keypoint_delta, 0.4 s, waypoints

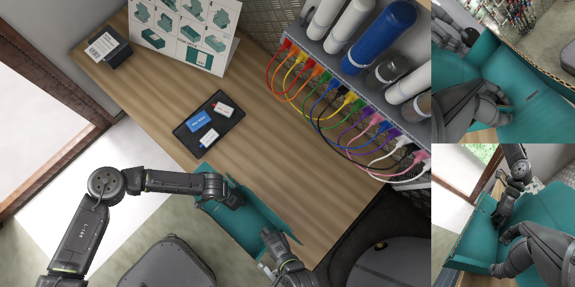R 168 951 -107, 3 100 3, -44 -2 90, 44, tips 13 11 105, 20 66 105, 6 68 105, -8 34 55, -18 33 50. L 47 1042 30, -6 97 22, -78 -18 61, 9, tips 11 -26 105, 20 -47 102, 4 -47 99, -5 -96 100, -23 -82 89. Base. Camera 1059, 0 98 22, 100 0 0

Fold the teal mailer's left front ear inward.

R473509527480501508525498503t500505500i500497500m500496500r500500500l500500500 L498464498452489536546511463t501528500i500464505m501463507r497563458l506551467 B500500500
